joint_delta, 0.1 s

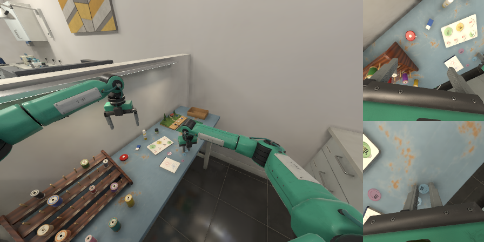R joints 65 33 -73 84 -118 84 -133, 689 -191 13, 16 0 -99, 1 -100 0, 23. L joints 98 25 -87 73 -85 98 -131, 697 135 262, 0 0 -100, 0 -100 0, 110. Torso joints 603. Camera 143 -22 614, 81 -20 -55, -24 -97 0

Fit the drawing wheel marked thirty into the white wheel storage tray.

R509496502501505511503497
